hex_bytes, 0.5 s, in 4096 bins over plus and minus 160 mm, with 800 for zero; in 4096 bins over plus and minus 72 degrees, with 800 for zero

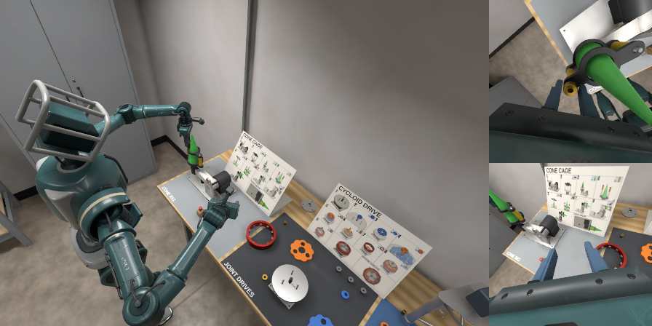R -24 789 628, 20 58 79, 97 0 -24, 53. L -280 847 1088, -3 100 -1, -5 -1 -100, 31. Base. Camera 1088, 3 67 74, 100 -5 0

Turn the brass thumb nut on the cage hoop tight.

80080080080080080085C8058017FD803801C78D97800800800
